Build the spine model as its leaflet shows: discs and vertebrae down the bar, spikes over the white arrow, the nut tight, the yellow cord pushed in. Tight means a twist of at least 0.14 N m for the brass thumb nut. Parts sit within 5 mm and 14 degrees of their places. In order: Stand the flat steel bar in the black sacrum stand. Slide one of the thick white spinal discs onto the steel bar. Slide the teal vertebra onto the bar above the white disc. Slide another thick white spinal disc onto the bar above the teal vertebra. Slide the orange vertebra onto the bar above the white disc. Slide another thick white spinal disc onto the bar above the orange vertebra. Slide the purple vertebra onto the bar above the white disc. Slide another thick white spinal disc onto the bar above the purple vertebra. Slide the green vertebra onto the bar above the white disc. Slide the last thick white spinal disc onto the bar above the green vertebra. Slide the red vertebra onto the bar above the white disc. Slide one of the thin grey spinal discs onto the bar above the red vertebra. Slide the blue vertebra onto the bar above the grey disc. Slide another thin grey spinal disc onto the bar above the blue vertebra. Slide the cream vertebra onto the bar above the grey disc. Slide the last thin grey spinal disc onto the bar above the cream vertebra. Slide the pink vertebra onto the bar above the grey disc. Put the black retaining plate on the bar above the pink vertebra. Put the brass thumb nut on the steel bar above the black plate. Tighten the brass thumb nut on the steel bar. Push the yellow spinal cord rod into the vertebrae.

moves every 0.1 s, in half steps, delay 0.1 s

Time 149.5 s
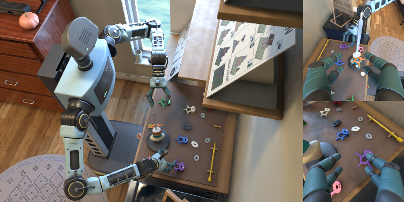C560 R493852363547581536558502419056t519464631i519536631m481536631r481464631e398787317 L486796423497567426400501505049t519533631i519467631m481467631r481533631e473781536

R512524513484518517500 L532500640490490501500
R506514507490510509500 L533506636490490501500
L535514634488488501500
L537536625490482501500e406362543
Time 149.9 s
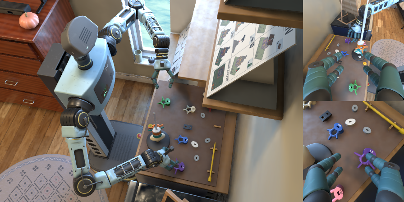C560 R495855365543586526551500414056t519464631i519536631m481536631r481464631e403792320 L492797448501561421400501499049t519533631i519467631m481467631r481533631e452760556

L539562610492476500500
L535596570500474500500
R498500501 L526620528507474502500
L514626490511476501500
